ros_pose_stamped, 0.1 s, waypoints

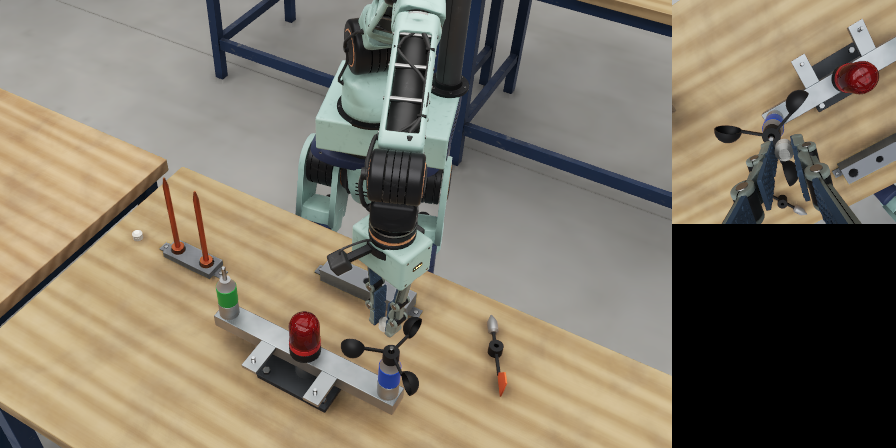R 591 145 249, -1 0 -100, -52 -85 1, 19. Base. Camera 1316 259 1173, -68 -18 -71, -25 97 0
pose: {position: {x: 0.5912, y: 0.1451, z: 0.2486}, orientation: {x: 0.963, y: -0.270, z: -0.004, w: 0.004}}
gripper: {position: 0.0195}
base: {forward: 0.0000, left: 0.0000, turn_left: 0.000}

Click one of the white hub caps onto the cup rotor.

pose: {position: {x: 0.6021, y: 0.1584, z: 0.2266}, orientation: {x: 0.964, y: -0.265, z: 0.003, w: 0.000}}
gripper: {position: 0.0083}
